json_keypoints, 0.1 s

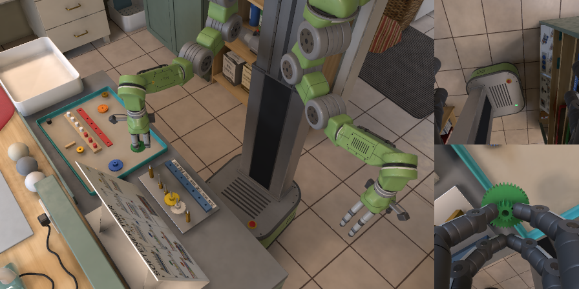R 506 -152 104, 0 -1 -100, -65 -76 1, 10, tips 18 -14 146, 18 12 146, -18 5 146, -18 -6 146. L 245 555 125, 0 0 -100, 96 -29 0, 126, tips 18 74 147, 18 -74 147, -18 -74 147, -18 74 147. Base. Camera 975 592 1135, -48 -42 -77, -68 74 2
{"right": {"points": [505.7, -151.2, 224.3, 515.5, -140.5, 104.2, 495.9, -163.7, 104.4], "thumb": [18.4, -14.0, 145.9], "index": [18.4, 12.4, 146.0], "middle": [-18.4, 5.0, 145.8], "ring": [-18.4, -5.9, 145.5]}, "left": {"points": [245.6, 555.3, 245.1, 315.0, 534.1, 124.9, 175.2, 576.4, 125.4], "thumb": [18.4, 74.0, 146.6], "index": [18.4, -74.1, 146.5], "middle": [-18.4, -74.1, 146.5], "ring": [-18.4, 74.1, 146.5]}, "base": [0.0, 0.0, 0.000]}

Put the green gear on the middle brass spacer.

{"right": {"points": [519.2, -90.4, 247.7, 525.6, -82.6, 127.7, 512.7, -97.9, 127.7], "thumb": [18.4, -3.4, 141.5], "index": [18.4, -2.9, 139.3], "middle": [-18.4, -9.8, 138.0], "ring": [-18.4, 8.8, 138.6]}, "left": {"points": [245.5, 555.3, 245.2, 314.9, 534.0, 125.0, 175.1, 576.3, 125.4]}, "base": [-0.1, 0.0, 0.000]}
